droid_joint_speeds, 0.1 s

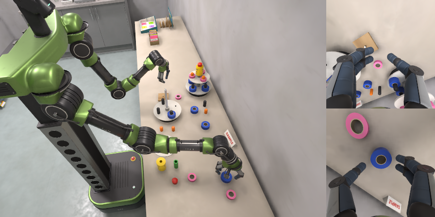R joints 13 44 50 -16 -57 -155, 755 -406 52, 0 0 -100, -83 56 0, 67, tips 0 -43 145, 12 42 146, -12 42 147. L joints 10 11 117 -23 -93 -152, 529 342 132, 0 0 -100, 68 73 0, 30, tips 0 24 145, 12 -24 147, -12 -24 147. Torso joints 646. Base. Camera 439 -803 1044, 3 68 -73, 99 -13 -7

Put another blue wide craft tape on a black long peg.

[0.00, 0.04, -0.28, -0.05, 0.23, 0.08, 0.61, 0.000, 0.060, 0.000, 0.000, -0.070, 0.000, 0.000, -0.070, 0.000, 0.00, 0.00, 0.00, 0.00, 0.00, 0.00, 0.76, 0.000, 0.000, 0.000, 0.000, 0.000, 0.000, 0.000, 0.000, 0.000, 0.000, 0.000, 0.000, 0.00]
